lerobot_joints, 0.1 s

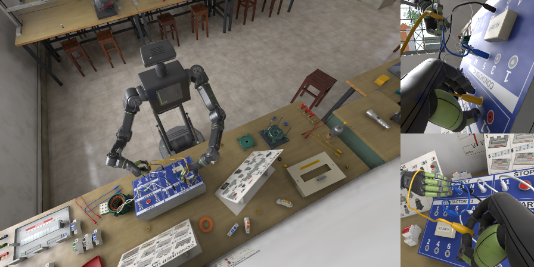R joints 6 32 27 106 88 -83 19, 434 -292 975, -1 86 -50, 100 4 5, 0, tips 17 36 106, 19 56 107, 6 45 63, -10 43 56, -22 42 50. L joints 63 5 -54 54 101 -57 -119, 611 -120 947, 57 -54 -62, 61 78 -11, 26, tips 15 -26 125, 21 -67 125, 4 -67 125, -13 -67 122, -27 -69 109. Torso joints 412. Base. Camera 943 -153 2018, -47 19 -86, 44 90 -4
{"right_j1.pos": 6.5, "right_j2.pos": 31.6, "right_j3.pos": 26.6, "right_j4.pos": 106.0, "right_j5.pos": 88.1, "right_j6.pos": -83.5, "right_j7.pos": 18.6, "right_grip.pos": 0, "right_thumb_x.pos": 17.2, "right_thumb_y.pos": 35.9, "right_thumb_z.pos": 105.8, "right_index_x.pos": 18.7, "right_index_y.pos": 56.0, "right_index_z.pos": 107.2, "right_middle_x.pos": 6.5, "right_middle_y.pos": 45.2, "right_middle_z.pos": 62.6, "right_ring_x.pos": -10.0, "right_ring_y.pos": 43.0, "right_ring_z.pos": 55.6, "right_little_x.pos": -21.9, "right_little_y.pos": 41.8, "right_little_z.pos": 50.5, "left_j1.pos": 63.5, "left_j2.pos": 4.7, "left_j3.pos": -53.7, "left_j4.pos": 54.2, "left_j5.pos": 100.7, "left_j6.pos": -56.5, "left_j7.pos": -119.0, "left_grip.pos": 27, "left_thumb_x.pos": 15.4, "left_thumb_y.pos": -26.0, "left_thumb_z.pos": 124.5, "left_index_x.pos": 20.9, "left_index_y.pos": -67.2, "left_index_z.pos": 125.4, "left_middle_x.pos": 3.6, "left_middle_y.pos": -67.0, "left_middle_z.pos": 125.2, "left_ring_x.pos": -12.6, "left_ring_y.pos": -66.9, "left_ring_z.pos": 121.6, "left_little_x.pos": -27.3, "left_little_y.pos": -69.1, "left_little_z.pos": 109.3, "t1.pos": 412.5, "forward.pos": 0.0, "left.pos": 0.0, "turn_left.pos": 0.0}

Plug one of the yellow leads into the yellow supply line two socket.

{"right_j1.pos": 6.4, "right_j2.pos": 31.6, "right_j3.pos": 26.6, "right_j4.pos": 106.2, "right_j5.pos": 88.1, "right_j6.pos": -83.5, "right_j7.pos": 18.6, "right_grip.pos": 0, "right_thumb_x.pos": 18.5, "right_thumb_y.pos": 45.8, "right_thumb_z.pos": 100.9, "right_index_x.pos": 20.8, "right_index_y.pos": 47.0, "right_index_z.pos": 102.2, "right_middle_x.pos": 6.5, "right_middle_y.pos": 44.8, "right_middle_z.pos": 63.0, "right_ring_x.pos": -10.3, "right_ring_y.pos": 42.4, "right_ring_z.pos": 55.7, "right_little_x.pos": -21.4, "right_little_y.pos": 41.4, "right_little_z.pos": 50.8, "left_j1.pos": 62.9, "left_j2.pos": 7.6, "left_j3.pos": -54.1, "left_j4.pos": 60.4, "left_j5.pos": 99.7, "left_j6.pos": -56.1, "left_j7.pos": -114.9, "left_grip.pos": 26, "left_thumb_x.pos": 15.3, "left_thumb_y.pos": -26.3, "left_thumb_z.pos": 124.6, "left_index_x.pos": 20.9, "left_index_y.pos": -67.1, "left_index_z.pos": 125.4, "left_middle_x.pos": 3.6, "left_middle_y.pos": -66.5, "left_middle_z.pos": 125.4, "left_ring_x.pos": -12.6, "left_ring_y.pos": -67.3, "left_ring_z.pos": 121.6, "left_little_x.pos": -27.3, "left_little_y.pos": -69.5, "left_little_z.pos": 109.3, "t1.pos": 412.5, "forward.pos": 0.2, "left.pos": 0.0, "turn_left.pos": 0.0}
